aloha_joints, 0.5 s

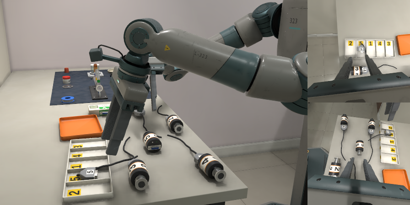R joints 52 33 -36 103 -105 94 -25, 639 -135 98, 14 51 -85, 97 -24 2, 36. L joints 76 15 -58 61 63 -88 33, 830 100 110, 26 -19 -95, -10 -98 17, 52. Torso joints 644. Camera 1010 756 421, -39 -87 -30, -91 40 1
[1.324, 0.270, -1.006, 1.070, 1.095, -1.535, 0.582, 0.40, 0.902, 0.572, -0.628, 1.805, -1.828, 1.646, -0.444, 0.29, 0.644]

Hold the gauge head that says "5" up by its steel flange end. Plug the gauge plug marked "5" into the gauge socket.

[1.352, 0.152, -1.101, 0.908, 1.014, -1.447, 0.326, 0.40, 0.934, 0.492, -0.709, 1.679, -1.853, 1.650, -0.551, 0.29, 0.644]
